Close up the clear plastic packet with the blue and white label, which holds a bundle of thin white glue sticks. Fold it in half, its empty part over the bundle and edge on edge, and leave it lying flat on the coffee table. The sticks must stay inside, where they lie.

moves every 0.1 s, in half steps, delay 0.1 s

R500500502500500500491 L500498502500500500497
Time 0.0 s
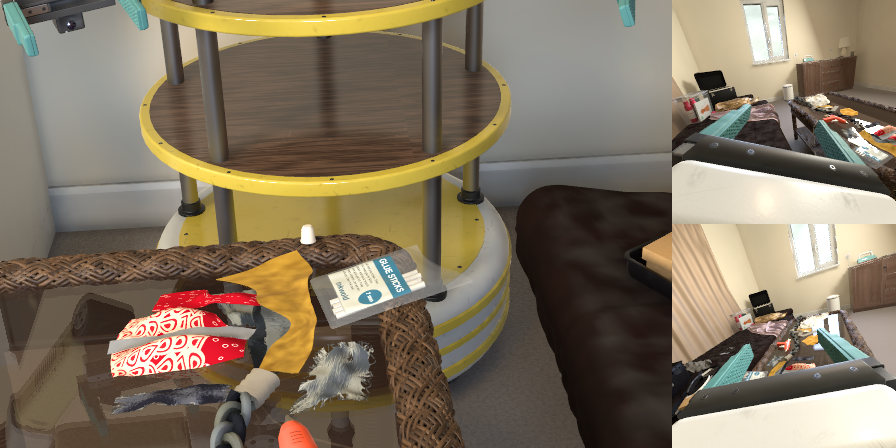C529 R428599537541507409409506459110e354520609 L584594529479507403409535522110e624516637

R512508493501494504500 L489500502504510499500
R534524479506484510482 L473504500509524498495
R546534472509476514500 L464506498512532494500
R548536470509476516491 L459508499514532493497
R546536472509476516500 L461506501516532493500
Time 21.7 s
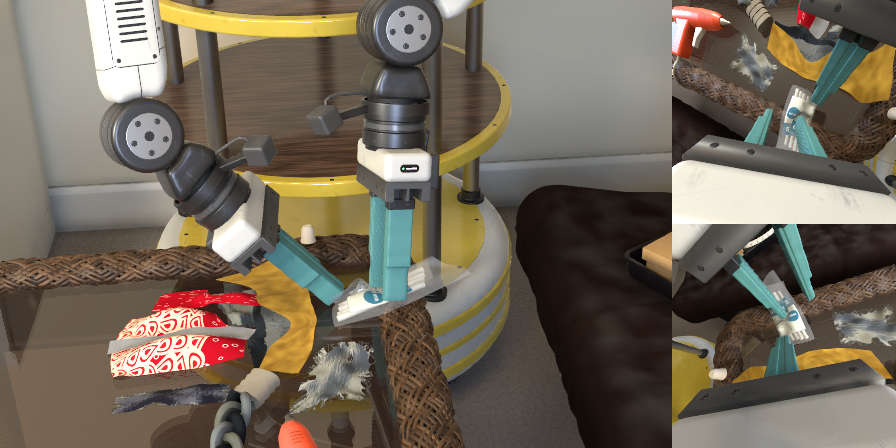C529 R492663503568574502502501400000e440534540 L505658495493595470475527593040e567538555

hold
hold
hold
hold
hold
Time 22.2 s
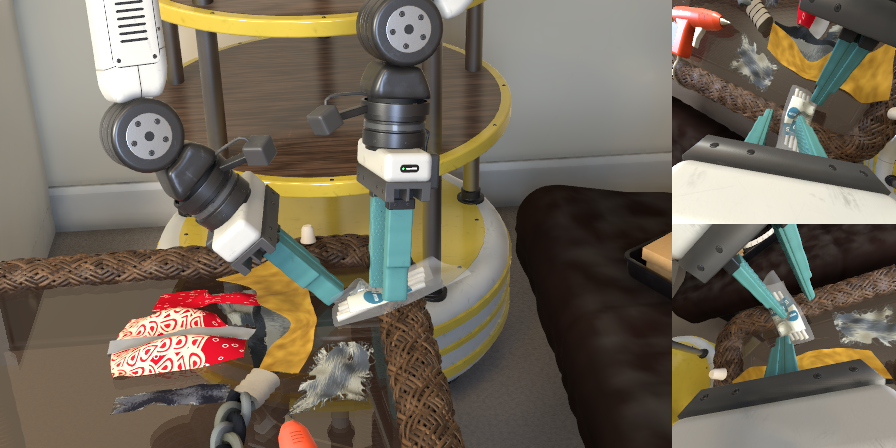C529 R492663503568574502502501400000e440534540 L505658495493595470475527593040e567538555

hold
hold
hold
hold
hold
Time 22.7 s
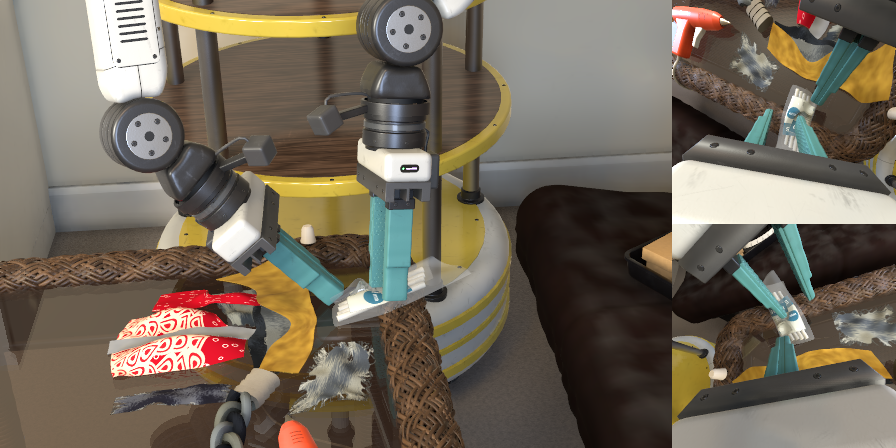C529 R492663503568574502502501400000e440534540 L505658495493595470475527593040e567538555

hold
hold
hold
hold
hold
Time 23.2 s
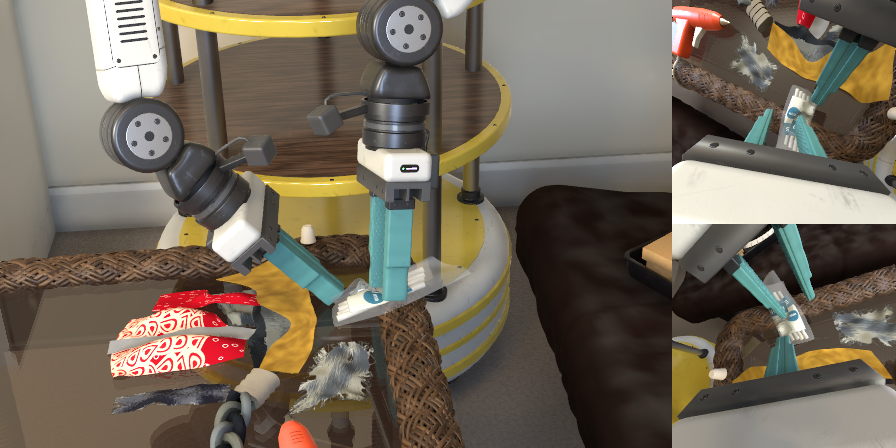C529 R492663503568574502502501400000e440534540 L505658495493595470475527593040e567538555

hold
hold
hold
hold
hold
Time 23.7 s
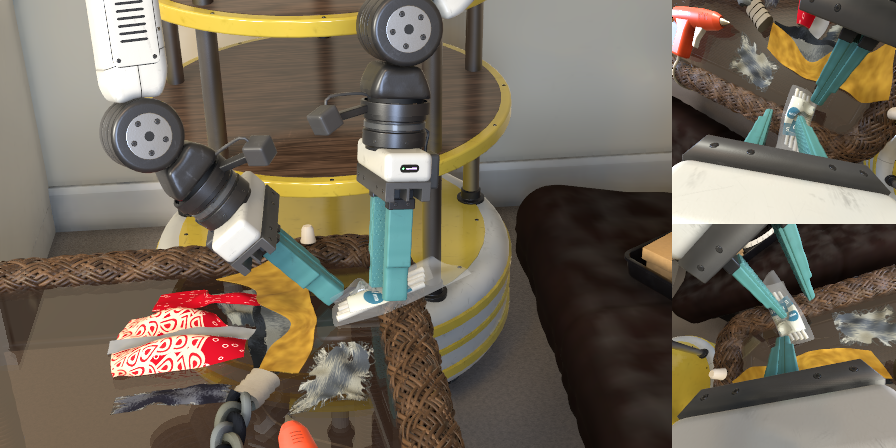C529 R492663503568574502502501400000e440534540 L505658495493595470475527593040e567538555

hold
R496486501
R497472503
R511468505e508468492
R523476507e516478493
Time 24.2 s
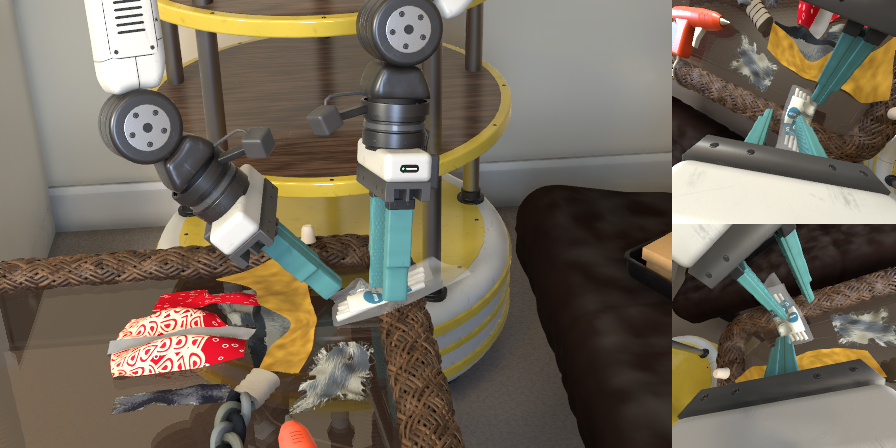C529 R491661503567574501501500400000e440530540 L505658495493595470475527593040e567538555

R523494507e517498498
R517512506
R507524504
R498528501
R492518500
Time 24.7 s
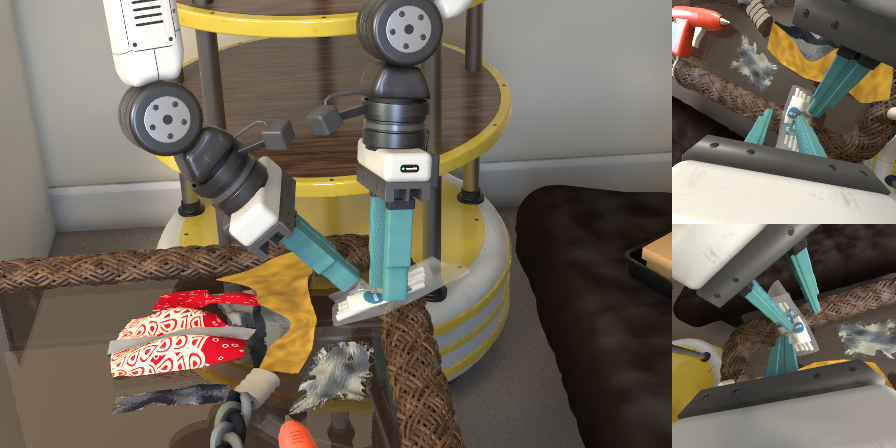C529 R496661504567574501501500400000e443530539 L505658495493595470475527593040e567538555

R488506497
R483502494
R479504493
hold
hold
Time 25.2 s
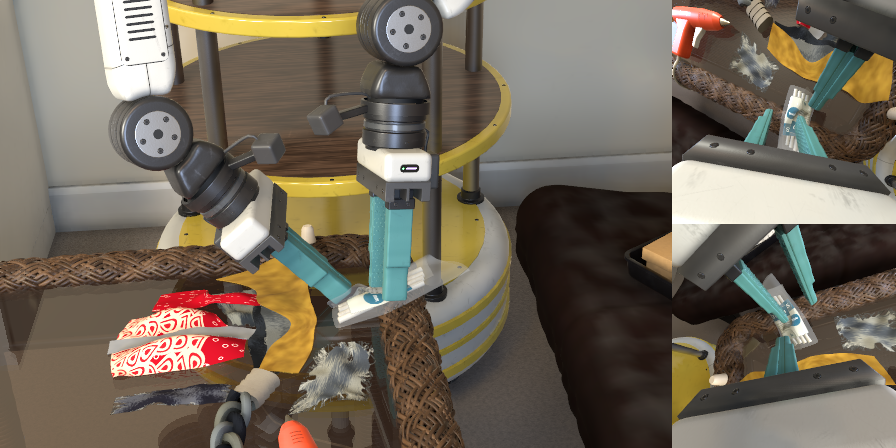C529 R494663503567574501502501400000e442534540 L505658495493595470475527593040e567538555

hold
hold
R493504503
hold
hold
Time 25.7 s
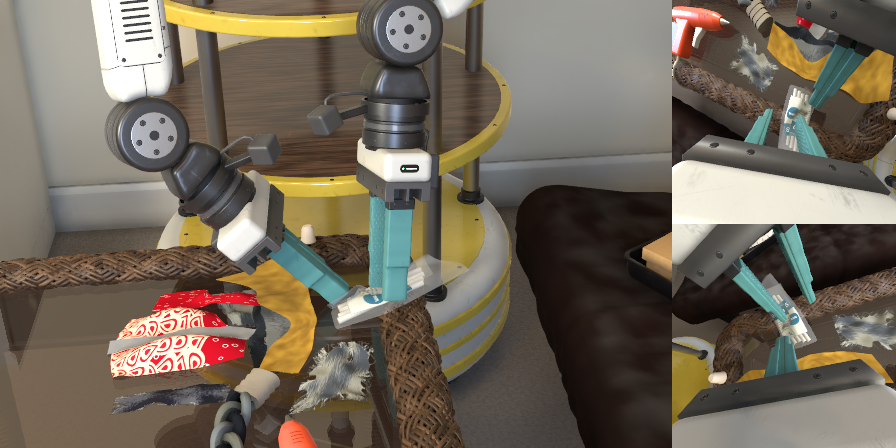C529 R493663503568574501502500400000e442534540 L505658495493595470475527593040e567538555

hold
hold
R498492501
R501482502
R510474502
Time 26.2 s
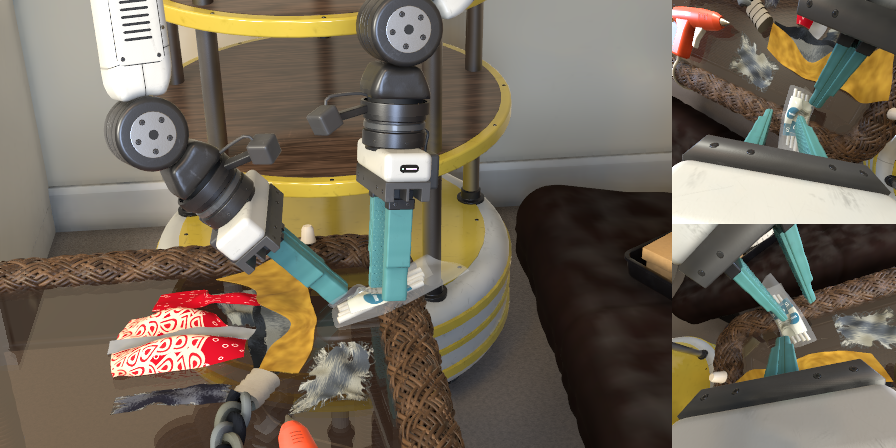C529 R493663503567574501501500400000e441533540 L505658495493595470475527593040e567538555

R514476503
R518490504
R518506504
R512516503
R502520500
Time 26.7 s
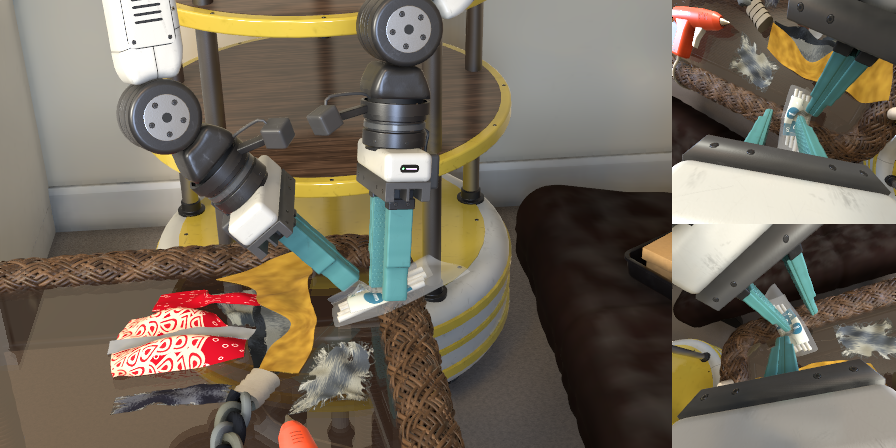C529 R497660503567574501501501400000e443530539 L505658495493595470475527593040e567538555

R498518501
R498514501 L503502505
L504494509502496500500
L505488515503494503500
L501486521503494505500
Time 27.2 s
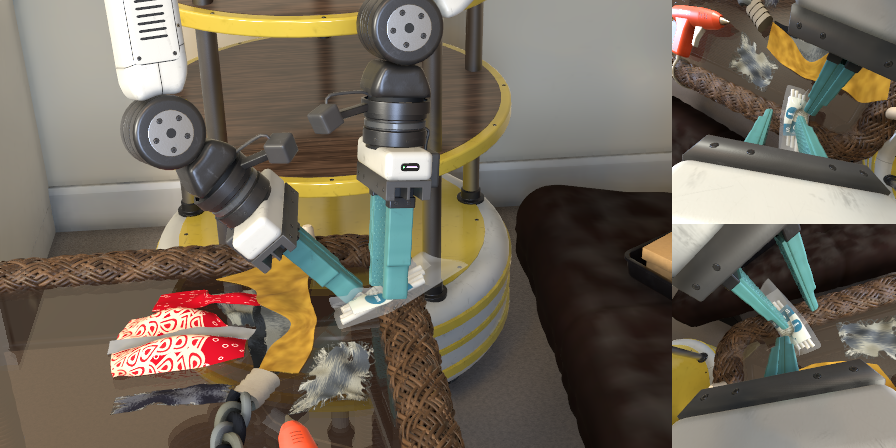C529 R497663503567574501502500400000e444533540 L506657496493596471473526593040e568537555

L500490527505492505500
L498498526505492505500
L497504522505496503500
L497504514
L499502506
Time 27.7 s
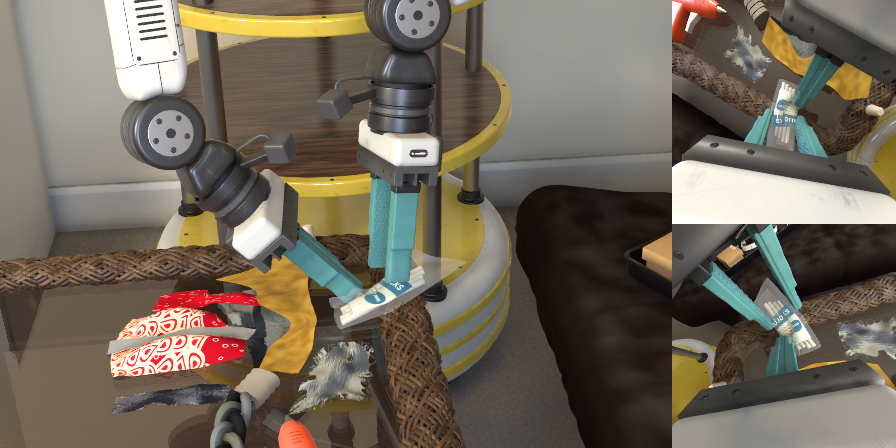C529 R497663503567574501502500400000e444534540 L506656502490596475467521592040e571537557

hold
hold
L500498500
hold
hold
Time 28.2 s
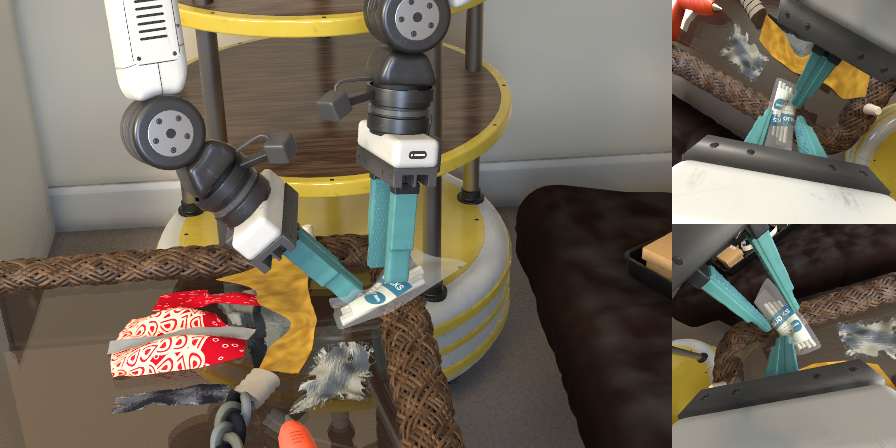C529 R497663503567574501502500400000e444534540 L506657502490596475467520592040e571537557

hold
hold
hold
hold
hold
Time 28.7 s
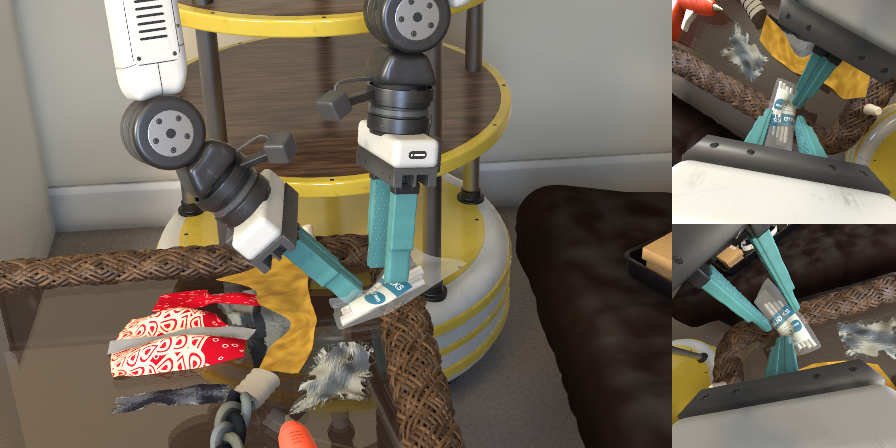C529 R497663503567574501502500400000e444533540 L506657502490596475467520592040e571537557

hold
L501504502491492496500e502522509
L504508501481484492500
L503506497479486491500
L504504493479490491500
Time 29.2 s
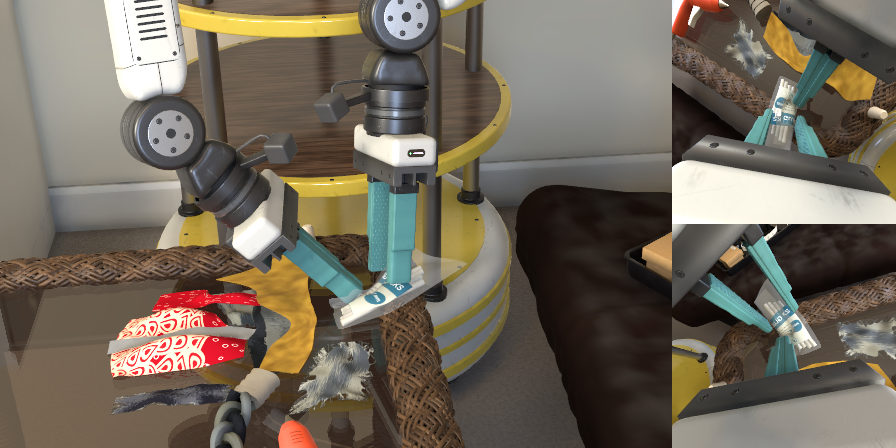C529 R497663503567574501502500400000e444533540 L506658502495595468462528588040e572541558

L504506491487494495500
L502508492
hold
L502502499
L504492501
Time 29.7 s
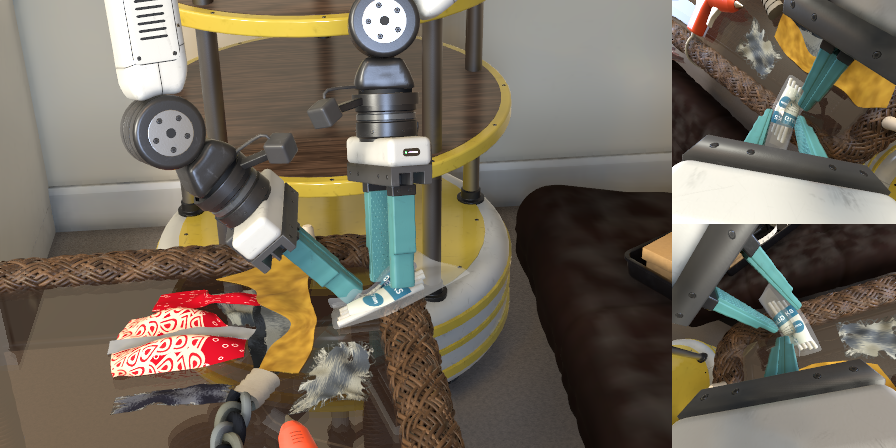C529 R497663503567574501502500400000e444534540 L507659501500592460459537584040e571545559

L508480508
L513482515
L518492519
L514504509
L508512500
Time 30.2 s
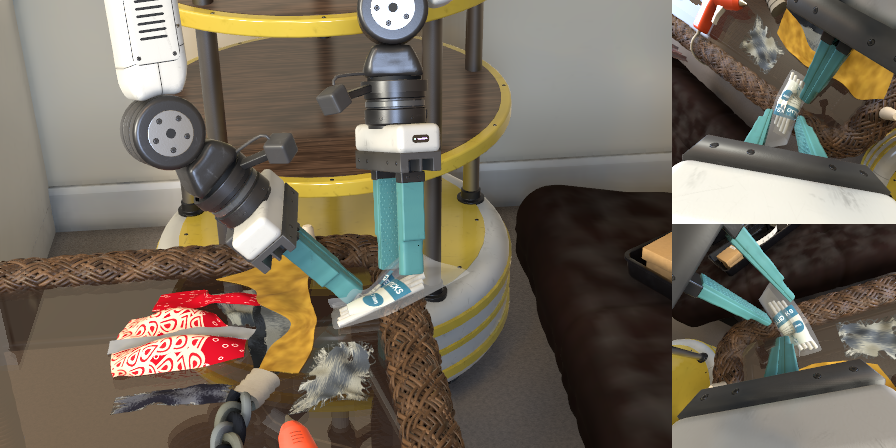C529 R497663503567574501502500400000e444534540 L510656503500591459459537583040e574543561

L505512495
L501510496
hold
L500502502
hold
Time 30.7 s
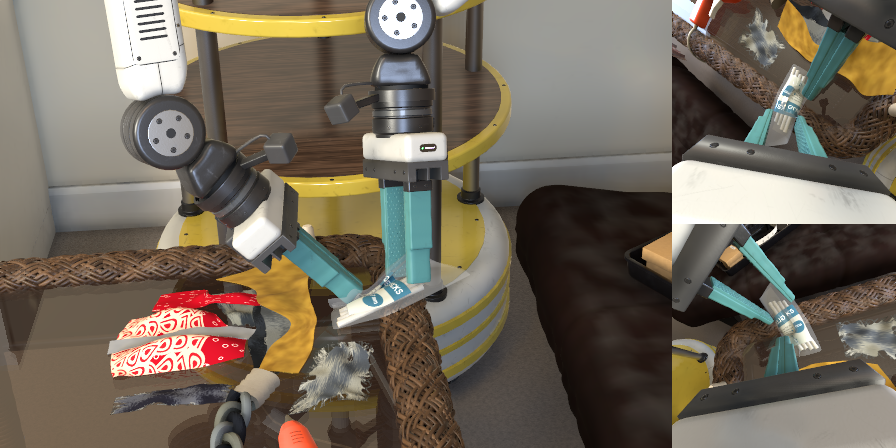C529 R497663503567574501502500400000e444534540 L511659502500592460459537583040e574544561

hold
L496484501502506500500
L491468504507512504490e508470492
L486464507509514504486
L481472512511512505480
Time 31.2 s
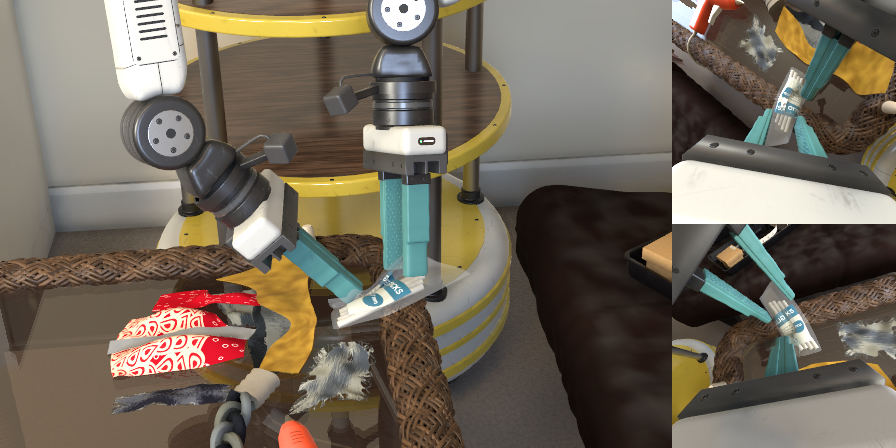C529 R497663503567574501502500400000e444534540 L510655502498592462463534586040e575540560

L480484514
L484498517502502500500
L489514514
L495524505
L502522492
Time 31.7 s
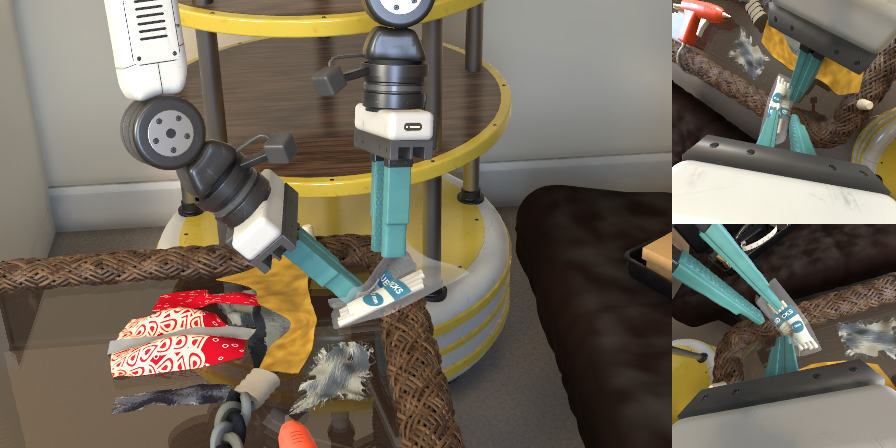C529 R497663503567574501502500400000e444534540 L506653506494594467467529590020e574537558

L505514481
L506508481
L506506485
L502508492
L498512500
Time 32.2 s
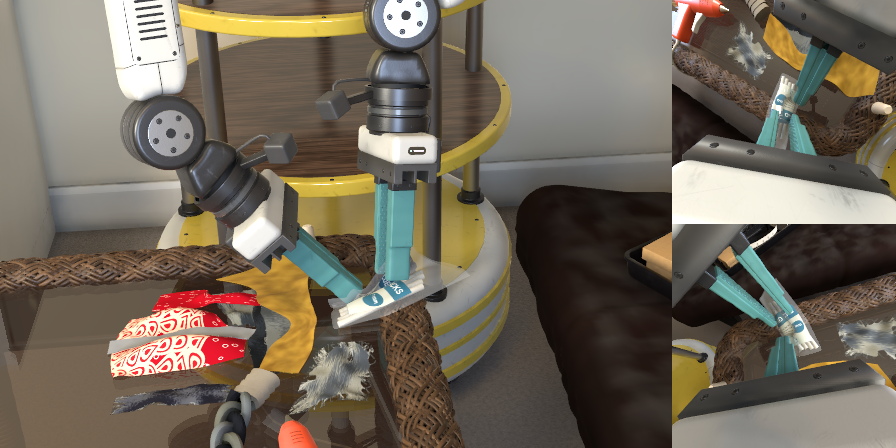C529 R497663503567574501502500400000e444533540 L507658502494594467467529590020e571539557

L500512502
L500510502
L500506502
Le499510504
hold
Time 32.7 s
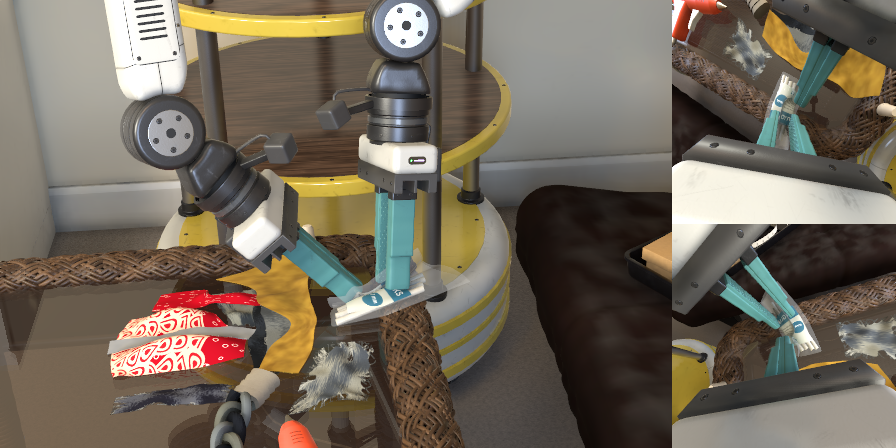C529 R497663503567574501501500400000e444534540 L507660502494594467467529590020e571540557

hold
hold
hold
hold
hold
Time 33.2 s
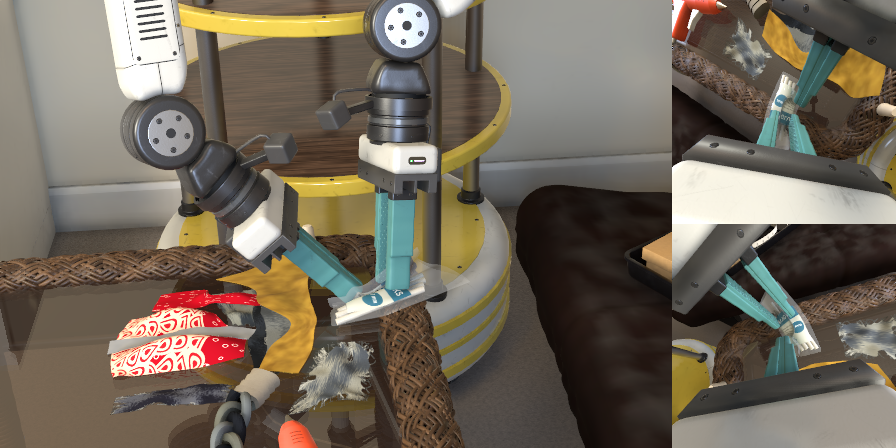C529 R497663503567574501502500400000e444534540 L507660502494594467467529590020e571541558

hold
hold
hold
hold
hold
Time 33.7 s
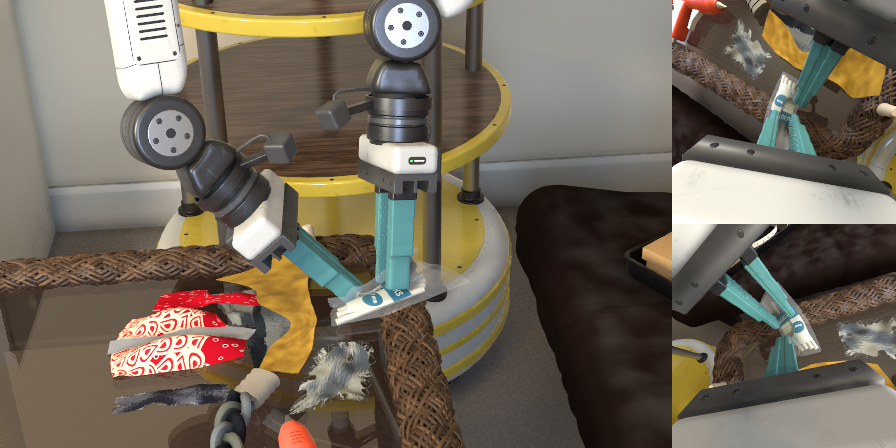C529 R497663503567574501502500400000e444534540 L507660502494594467467529590020e571541558

R497502503
R495490505
R490476506
R472460508
R457456510
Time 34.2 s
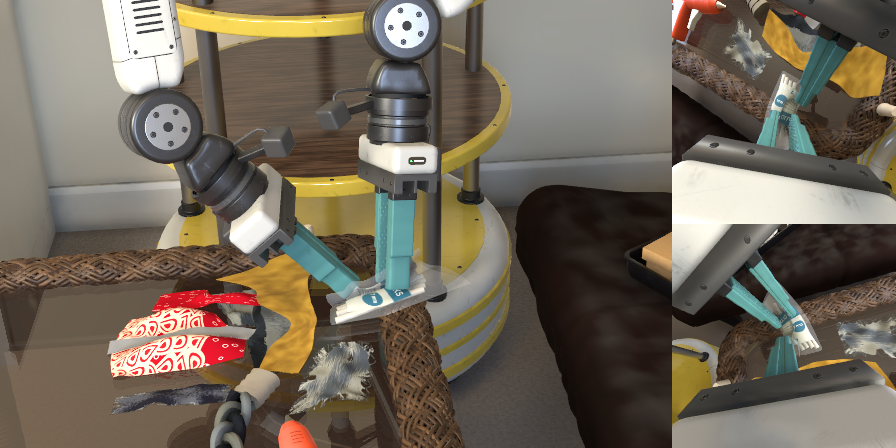C529 R496661504567574501501500400000e442530539 L507660502494594467467529590020e571541558

R468470505
hold
R500498502
hold
R496498499
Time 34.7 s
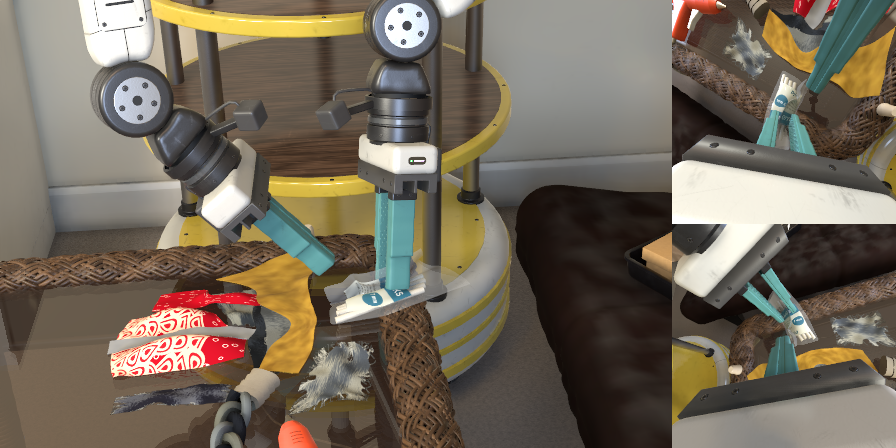C529 R490655505567574501501500400000e438523539 L507660502494594467467529590020e571541558

R472492487
R455490473
R479496448
R517508434
R548514462
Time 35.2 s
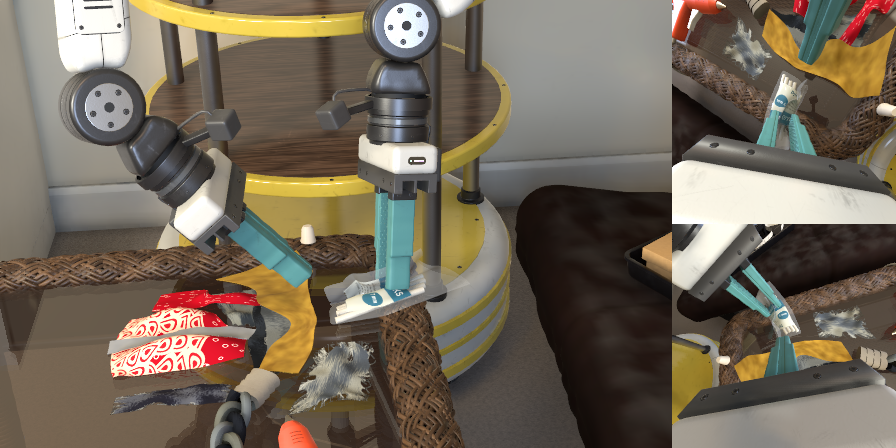C529 R486655494567574502502501400000e440529539 L507660502494594467467529590020e571541558

R562518498
R553520510
R539522511
R517518506
R505512503 L500502500
